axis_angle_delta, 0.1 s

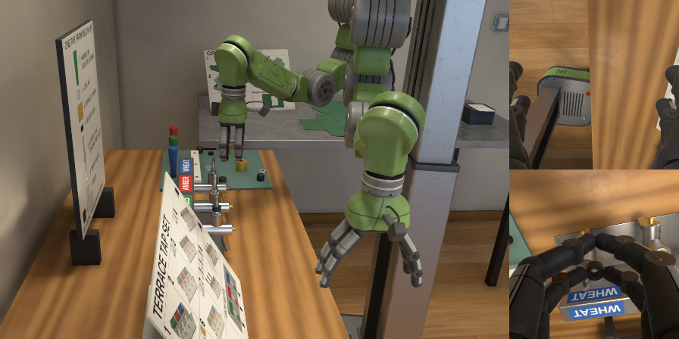R 387 100 184, 0 -1 -100, 0 100 -1, 0, tips 18 -5 146, 18 8 146, -18 16 146, -18 -15 146. L 115 596 188, 0 0 -100, 99 13 0, 126, tips 18 74 147, 18 -74 147, -18 -74 147, -18 74 147. Base. Camera 278 1280 648, 4 -92 -39, -100 -6 4

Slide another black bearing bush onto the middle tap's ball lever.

right position: 0.7 5.3 2.0; rotation: 1.00 0.04 0.04 0.6; gripper: 0.0; thumb: 0.0 0.2 -0.1; index: 0.0 -0.5 -0.2; middle: 0.0 -0.4 -0.1; ring: 0.0 0.5 -0.1
left position: 0.0 0.0 0.0; rotation: -0.87 -0.48 0.02 0.1
base: 0.0 0.0 0.0
